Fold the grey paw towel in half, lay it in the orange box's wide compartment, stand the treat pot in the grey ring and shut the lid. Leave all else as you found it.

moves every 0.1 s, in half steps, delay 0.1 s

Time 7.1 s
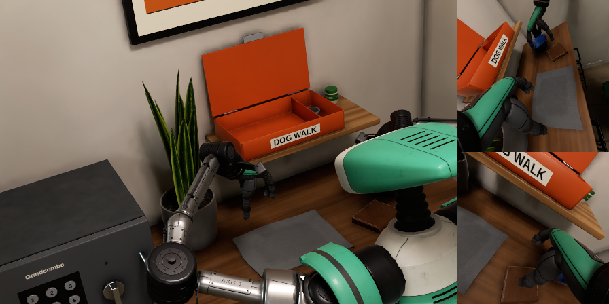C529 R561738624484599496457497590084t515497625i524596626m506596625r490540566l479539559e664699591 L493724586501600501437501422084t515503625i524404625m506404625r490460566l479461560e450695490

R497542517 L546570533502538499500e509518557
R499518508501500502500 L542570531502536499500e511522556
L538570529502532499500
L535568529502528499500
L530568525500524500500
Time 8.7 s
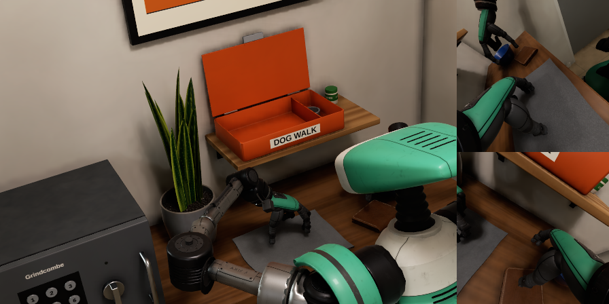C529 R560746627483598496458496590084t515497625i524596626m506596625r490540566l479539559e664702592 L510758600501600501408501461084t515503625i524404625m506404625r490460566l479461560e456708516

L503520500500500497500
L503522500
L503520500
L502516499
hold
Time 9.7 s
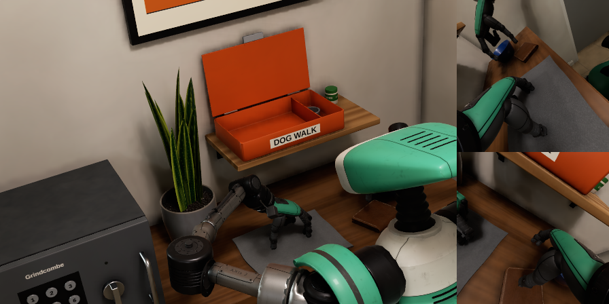C529 R560746627483598496458496590084t515497625i524596626m506596625r490540566l479539559e663702592 L510762601501600501411502455085t514504624i524404625m507404625r490460566l479461560e456710516

L501506509500462497500t502497501
L503506510500460500500t503497501m499498501
L503506510500460500500t504497501
L504506512500458500500t505497501
L502506513499458498500t505497500m498498500
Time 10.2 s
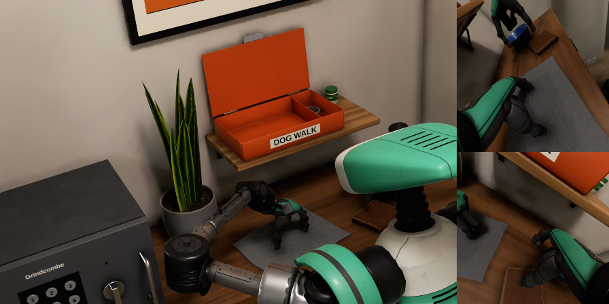C529 R560746627483598496458496590084t515497625i524596626m506596625r490540566l479539559e663702592 L511762604501600502430502428085t513503624i524404625m507404625r490460566l479461560e455707513

L503506515499458498500
L504506516500460500500
L506506518500460500500m499499500
L504506519500458500500
L503506518500458500500t502497501
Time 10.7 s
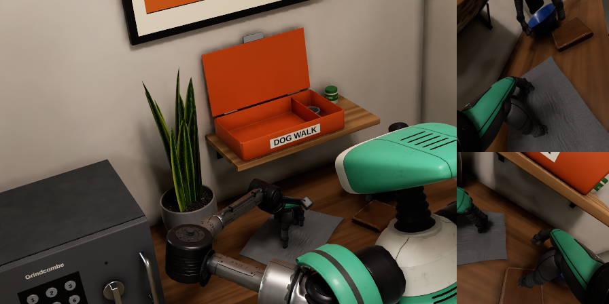C529 R560746627483598496458496590084t515497625i524596626m506596625r490540566l479539559e664702592 L512762608501600502460502409084t516503624i524404625m506403625r490460566l479461560e456702515

L503504518500458500500
L503506515500458500500
L504506512500460500500t501497501
L501506509500460500500
L500506507500458500500m500500501
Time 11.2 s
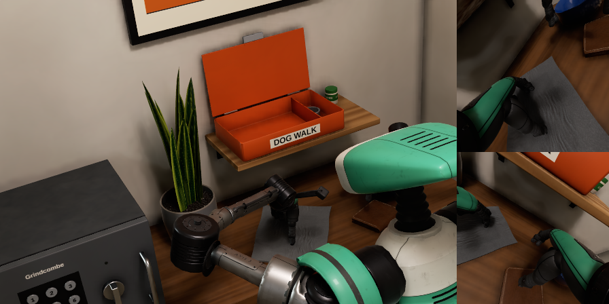C529 R560746627483598496458496590084t515497625i524596626m506596625r490540566l479539559e664702592 L512762611501600502494502400084t515502624i524404625m506403625r490460566l479461560e459699519

L502506506500458500500
L501506504501458502500t503498501
L501506504501458502500
L500506503500458500500m499500500
L502506503500460500500t504499500
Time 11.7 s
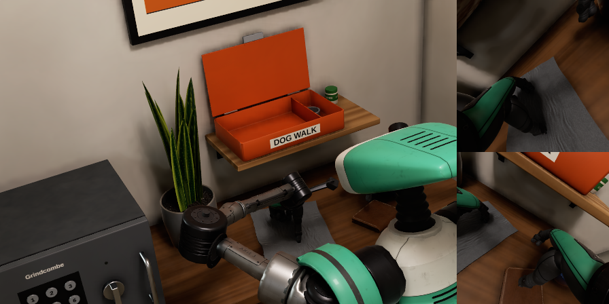C529 R560746627483598496458496590084t515497625i524596626m506596625r490540566l479539559e664702592 L512762613500600502529502404083t514502625i524404625m507403626r490460566l479461560e463698525

L502506503500460500500
L502506503500464500500
L500506503500472500500
L500506500498482501500
R500500500 Lt503500500
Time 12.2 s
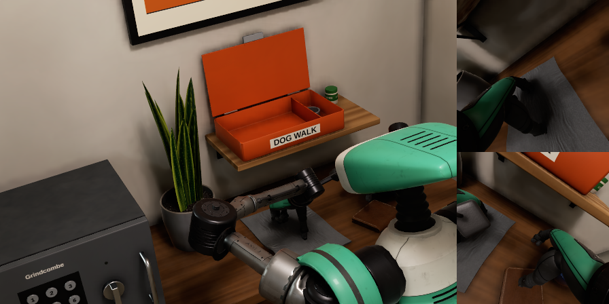C529 R560746627483598496458496590084t515497625i524596626m506596625r490540566l479539559e664702592 L513762614500600502555502417083t515502625i524404625m506403625r490460566l479461560e468698531

L500506500t503500500
hold
Lt503500500
L500502500
L499494498t503500500
R496502501 L495484496502500499500
R482508498 L481476491505502494500t501501500m500501499
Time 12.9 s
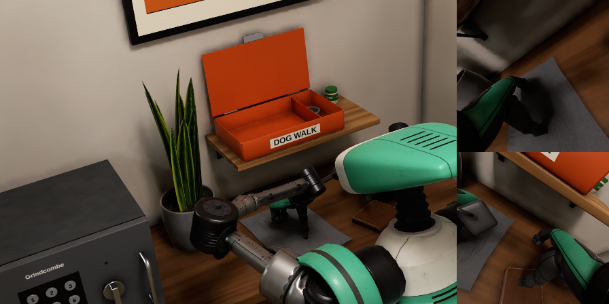C529 R560746627483598496458496590084t515497625i524596626m506596625r490540566l479539559e664702592 L513762614500600501557501418084t517502624i524404625m506403626r490460566l479461560e469698532

R464516494500498500500 L466472483508506487500t498501500
R441528491e451478535 L446480473513510481500m501500500e437506420
R427536488500496500500 L434492466515512477500t498500500e434512402
R421536490 L434504466515512477500
R423534489500496500500 L443508472515510479500
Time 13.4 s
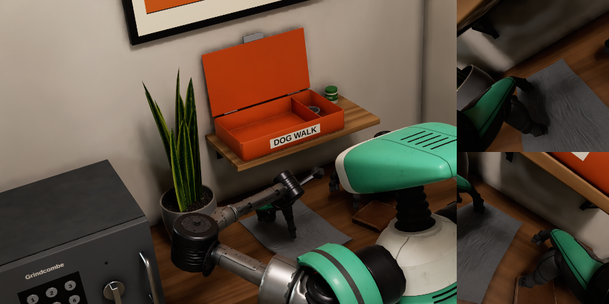C529 R549752625483598495456497590084t515497625i524596626m506596625r490540566l479539559e654698598 L503757609512599510552502414085t516503624i524404625m506404625r490460566l479461560e457699516

R430534489 L460514479509508486500
R440526492500498503500 L475510489506504491500
R455518496
R470512497 L498500497502500499500
R486506498500498500500
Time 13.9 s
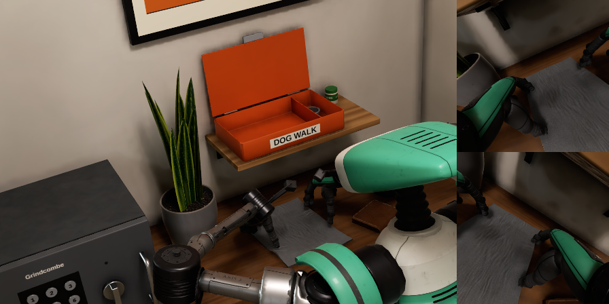C529 R532759623483598495454497589084t515497625i524596626m506596625r490540566l479539559e637698606 L494759604524596517547504412084t516503624i524404625m507404625r490460566l479461560e450704502

L500500500
hold
hold
R500502500 L502502499
R499508498 L503508500
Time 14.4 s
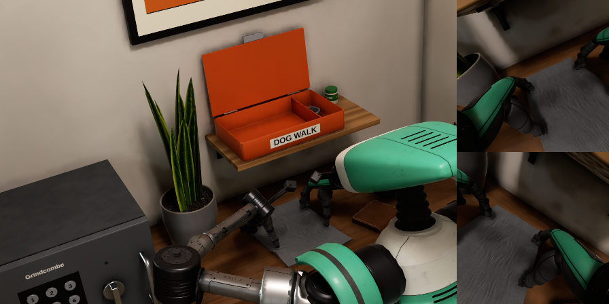C529 R531760623483598494453497588084t515497625i524596626m506596625r490540566l479539559e635698606 L494759604524596517547504412084t516503624i524404625m507404625r490460566l479461560e450704501

R497516500503500500500 L506516501
R497522500 L507518503
R497522500 L505516504
R500516500 L504514502499500498500
L503514500t500499500
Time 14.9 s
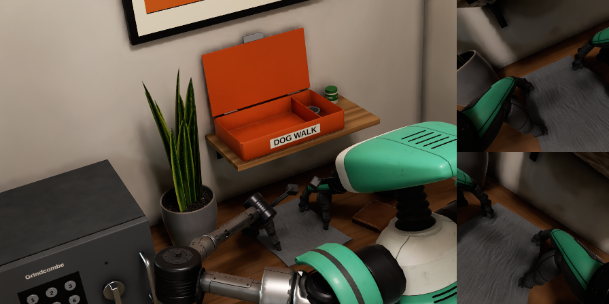C529 R530763623483598495453496588084t515497624i524596626m506596625r490540566l479539559e634699607 L495762605524596517547504412085t515504624i524404625m507404625r490460566l479461560e451706503

R500512500 L503512500
R500510500 Lt500499500
L503510500498500501500m499500500
hold
Lt500498501
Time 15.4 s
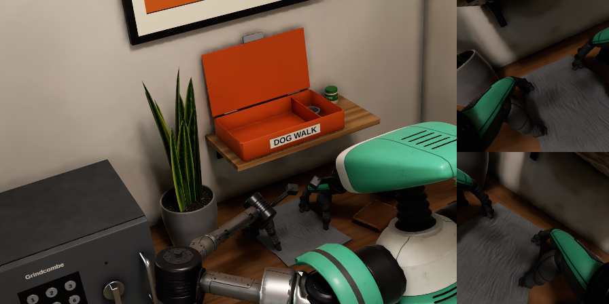C529 R530763623483598495453497588084t515497625i524596626m506596625r490540566l479539559e634699607 L496762605524596517547504412085t515504624i524404625m506403625r490460566l479461560e451706503

Rm501500500 Lm500501501
Rt500503500i500497500m500496500 Lt501494501i500505501m500505501
Rt500504500i500496500m500495500 Lt501495500i500507500m500506500
Rt500505500i500496500m500495500
R501508502t500506500i500496500m500495500 L500510500t500495500i500504500m500505500
Rt500506500i500496500m500495500 Lt500493500i500506500m500506500
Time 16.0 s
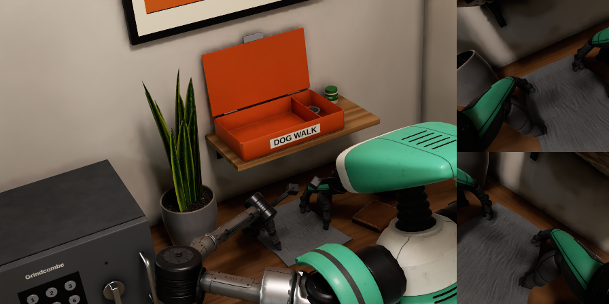C529 R530763622483598495453496588079t515498624i524592626m506592625r490540566l479539559e634700607 L496762605524596517547503412079t515502624i523411625m506406625r490460566l479461560e451706503

Rt500507500i500496500m500495500
Rt500508501i500496500m500495500 Lt500493501i500505500m500506501
R500508503t500508501i500495500m500495500 Lt499492501i500505500m500506501
Ri500495500m500495500 Li500505500
Ri500495500m500495500 Lt499494500i500505500m499505500
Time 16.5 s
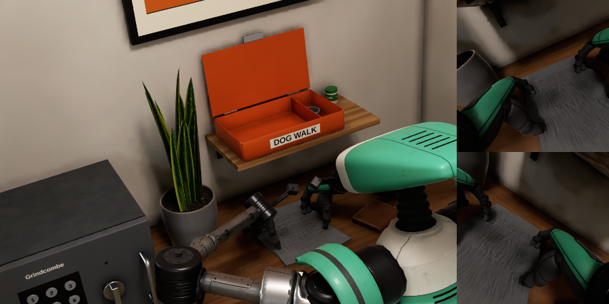C529 R530763622483598495453496588069t516501624i524585625m506585625r490540566l479539559e634700607 L496762605524596517547504412068t516498624i523419625m507411625r490460566l479461560e451706503

Ri500495500m500495500 L501512502i500505500m499505500
Ri500495500m500495500 Lt499495500i500505500m499505500
Ri500495500m500495500 L500510500t499494500i500505500m500505500
Rt499503500i500495500m500495500 Li500505500m500505500
Rt499502500i500495500m500495500 Lt499493500i500505500
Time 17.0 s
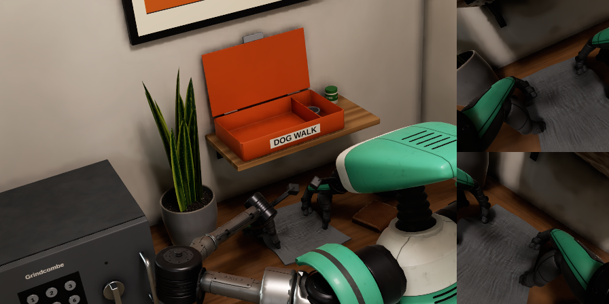C529 R530763622483598495453496588062t516501624i524577626m506579625r490540566l479539559e634700607 L496762605524596517547504412059t516495624i523427625m507415625r490460566l479461560e451706503

Ri500495500m500495500 L498512501t499493500i500505500m499505500
Ri500495500m500495500 Li500505500
Ri500495500m500495500 Lt499493500i500505500m499505500
Ri500495500m500495500 Li500505500
R498510501i500494500m500495500 Lt499493500i500505500m500505500
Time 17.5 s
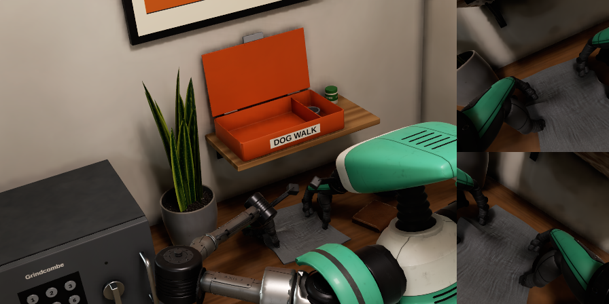C529 R530763623483598495453496588055t516501624i524570626m507573625r490540566l479539559e634700607 L496762605524596517547504412050t516491624i523435625m507418625r490460566l479461560e451706503

Ri500494500m500495500 Lt499493500i500505500m500504501
Ri500494500m500495500 Li500505500m500504501
R501510502i500494500m500495500 Lt499494500i500505500m500504500
Ri500494500m500495500 Lt499494500i500506500m499505500
Ri500494500m500495500 Lt499494500i500506500m499505500
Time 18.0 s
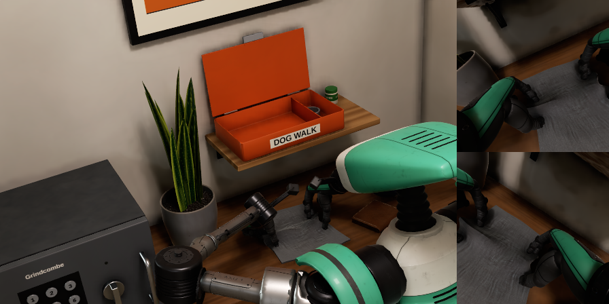C529 R530763622483598495453496588047t515501624i524560626m507566625r490540566l479539559e634700607 L496762605524596517547504412040t516486624i524442626m507422625r490460566l479461560e451706503

Ri500494500m500495500 Lt499494500i500506499
Ri500494500m500495500 Lt499494500i500507499m500504500
Ri500493499m500495500 Lt499494500i500506499m500504500
R500508503i500493499m499495500 Lt498493500i500505499m500504501
Ri500495499m499495500 L500510500t498493500i500504499m500504501
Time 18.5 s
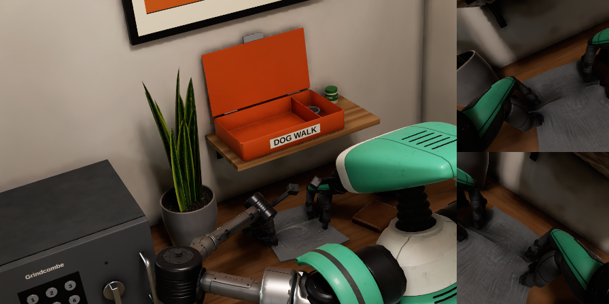C529 R530763622483598495453496588039t516501624i524551625m507560625r490540566l479539559e634700607 L496762605524596517547504412028t517482625i524450625m507428624r490460566l479461560e451706503

Rm500495500 Lt498493500m500504501
R501510502m500495500 L500512500t498492499m500505500
Rm500495500 Lt499492499m499505500
Rm500495500 Lt499492500m499505500
Rm500495500 Lt499493500m499505500
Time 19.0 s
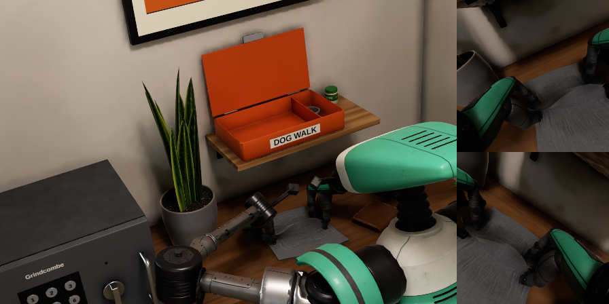C529 R530763623483598495453496588033t516501624i524547625m506552625r490540566l479539559e634700607 L496762605524596517547504412018t516475625i525452625m507433625r490460566l479461560e451706503

Rm500495500 Lt499498499m500505500
Rt500515500i498495498m499497498r500500499 Lm500505500
Rt501532497i496489495m499491494r500500497l500500498 Lt500485497i497506498m500504499r500500499l500500499
Rt502547490i493484491m498484490 Lt502469490i495512494m499510495r500500497l501500498
Rt502545487i494488493m497483491r500500497l500500497 Lt504458482i493518491m499516492l501500497
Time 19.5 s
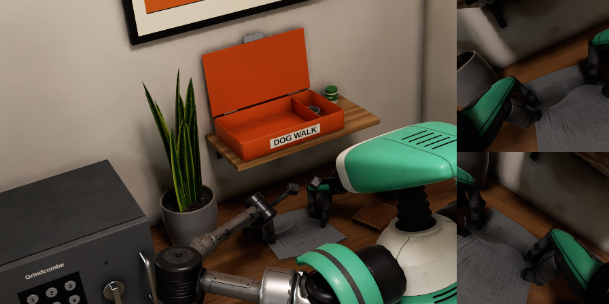C529 R530764622483598495453496588008t517518624i522540622m506543621r490540565l479539558e634700607 L496762605524596517547504412011t516470624i524452625m507437625r490460566l479461559e451706503

Rt502534487i495490494m498489494r500500497 Lt504461480i493520489m499515492r500500497
Rr500500497l501501498 Lt505463481i493522489m499509496r500500497l501500497
Rt502534487r500500497l501501498 Lt505464481r500500497
Rt502535486i495488493r500500497l500501498 Lm500508497r500500497l500500498
Rl500500498 Lt505464482r500500497l500500498
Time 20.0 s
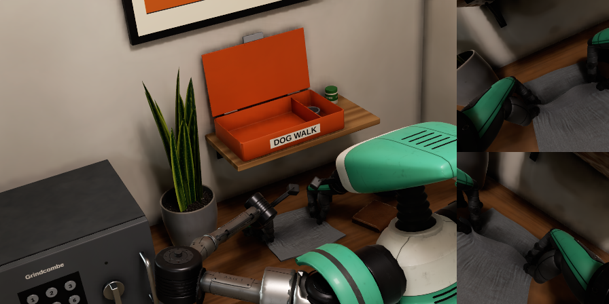C529 R530764623482598496453496588000t517525623i522541622m505538620r490540560l479540555e634700607 L496762605524596517547504412000t515464623i525450626m505447620r491460561l480461555e451706503

Rr500501497l500500498 Lt505464481l500500498
Rt502535486l500501498 Lt505463481m499508496r500499498l500499498
R500506500 L500508500r499499498
R502500496r499501499l500501499 L502502496m499509496l500499499
R506490491 L503492490r499499499l500499499
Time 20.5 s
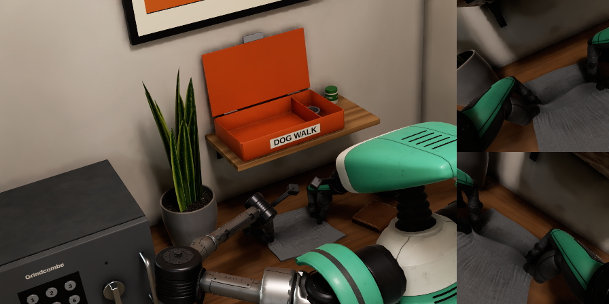C529 R530763623482598496453496588000t517525623i522541622m505538620r491541557l478541552e634700607 L496762605524596517547504412000t515463623i525449626m505447621r490459557l479460552e451706503

R509470481r499501499 L507472483
R511450475t502535486r500501499 L511450475r500499499l500499499
R516434471 L515432472r500498499l500499499
R517424473499500498500 L515424477499502498500
R518414480496502498500 L514414485497504500500
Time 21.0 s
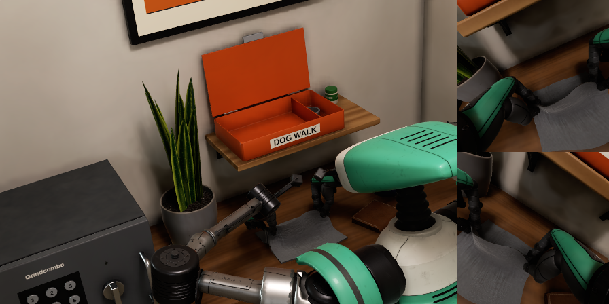C529 R533752617482598496453496588000t517525623i522542622m505539620r490542556l478542551e638697605 L498751599524596517547503412000t515463623i525449626m505447621r490458556l478458551e450703499

R517408486496504498500r500501500e514464485 L514406492497506500500e506460498
R517402490496506498500e513460483 L515400497496506498500e510456503
R517398490496506498500e508462484 L515398497496506498500e512460506
R514394492e504466485 L513396498e511460509
R513398493499502498500e499466486 L512398499499504498500e515462511
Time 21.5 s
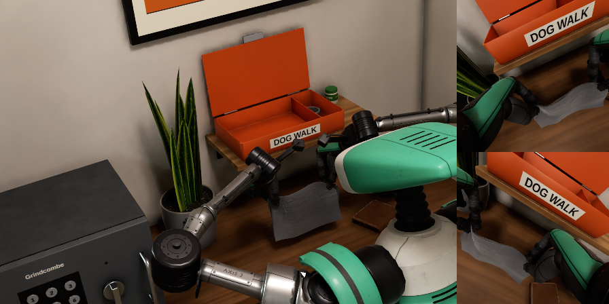C529 R537727614483598494457499590000t517525623i522542622m505539620r490543556l478542551e641688601 L502726598526596513543501410000t515463623i525449626m505447621r490457556l478458551e452693499

R510398497499502498500e495468486 L508398501499502498500e514462512
R507396503e489466488 L505396504e519462516
R505396504e485466489 L505396506e523460518
R504400505e482466488 L503400508e524460520
R500408510e479468491 L499408513
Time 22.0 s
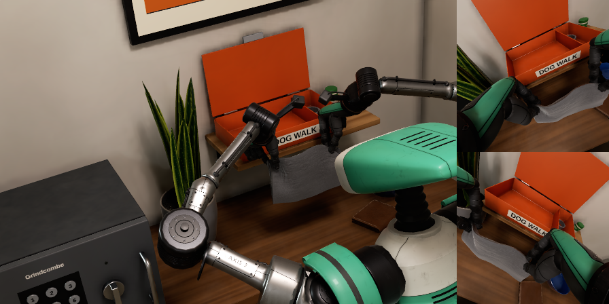C529 R540701614484598493458499591000t517525623i522542622m505539620r490543556l478542551e640679598 L504700598527596512542500409000t515463623i525449626m505447621r490457556l478458551e456683502

R496420518e474470492 L496420518
R492444520 L492444520
R491466519 L493466517
R495484511 L497484512500500500500
R500494503
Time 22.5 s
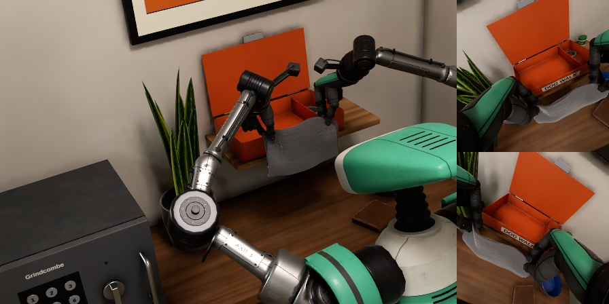C529 R538685618484598493458500591000t517525623i522542622m505539620r490543556l478542551e634673596 L503684603527596512542500409000t515463623i525449626m505447621r490457556l478458551e462676508

hold
L499500498
hold
hold
hold
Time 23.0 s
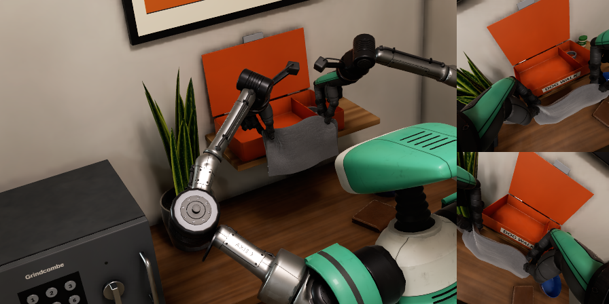C529 R538685618484598493458499591000t517525623i522542622m505539620r490543556l478542551e634673596 L502684603527596512542500409000t515463623i525449626m505447621r490457556l478458551e462676508

hold
hold
R500500500
hold
hold
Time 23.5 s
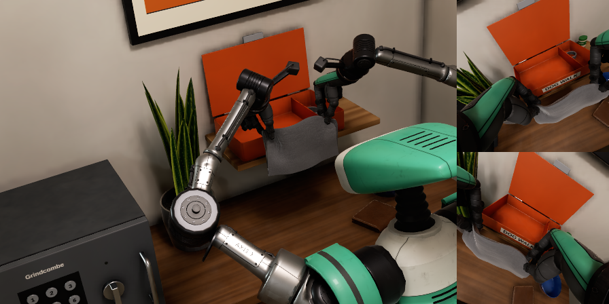C529 R538685618484598493458499591000t517525623i522542622m505539620r490543556l478542551e634673596 L502684603527596512542500409000t515463623i525449626m505447621r490457556l478458551e462676508

hold
hold
hold
hold
hold
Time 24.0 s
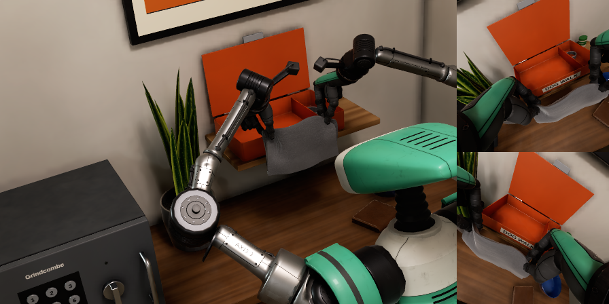C529 R538685618484598493458499591000t517525623i522542622m505539620r490543556l478542551e634673596 L502684603527596512542500409000t515463623i525449626m505447621r490457556l478458551e462676508

hold
hold
hold
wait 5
R495500514 L494500512
R489504530 L488504528
